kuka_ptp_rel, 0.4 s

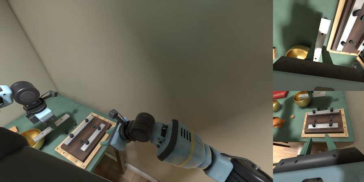R joints 66 1 -77 97 60 -57 -8, 322 228 961, -6 74 -67, 100 7 0, 44. L joints 60 98 -66 117 87 -71 8, 299 514 947, 0 0 -100, -21 -98 0, 23. Torso joints 494. Base. Camera 126 27 1428, 73 24 -64, 32 -95 0

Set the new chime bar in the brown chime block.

L: PTP_REL {A1 1.06, A2 -12.58, A3 4.52, A4 6.16, A5 -5.92, A6 -9.93, A7 19.46}
L: GRIP(0.0)
